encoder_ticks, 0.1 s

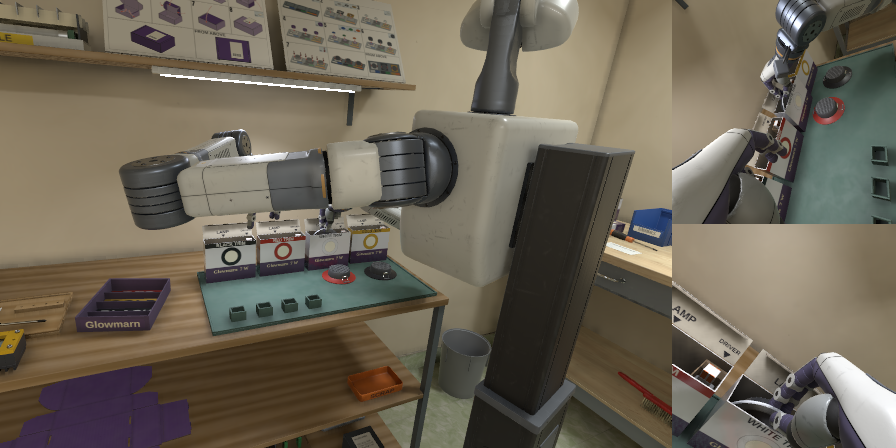R joints 33 16 -39 99 -8 -84 53, 632 -131 152, 24 -7 -97, 93 -26 25, 0, tips 16 40 124, 24 54 126, 7 54 125, -10 43 55, -22 42 51. L joints 74 53 -73 102 94 -61 -20, 542 161 252, 0 0 -100, -41 91 0, 90, tips 15 6 124, 24 -99 125, 7 -99 125, -10 -40 66, -21 -39 59. Torso joints 790. Camera -304 657 564, 71 -63 -31, -65 -76 7
2423,2231,1602,3178,1955,1089,2650,0,16,40,124,24,54,126,7,54,125,-10,43,55,-22,42,51,2895,2649,1213,3214,3116,1355,1817,90,15,6,124,24,-99,125,7,-99,125,-10,-40,66,-21,-39,59,790

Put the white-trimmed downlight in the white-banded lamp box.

2425,2231,1603,3182,1956,1085,2648,3,16,37,124,24,57,125,7,57,125,-10,43,56,-22,41,51,2895,2649,1213,3214,3115,1355,1818,90,15,6,124,24,-99,125,7,-100,125,-10,-40,66,-21,-39,59,790
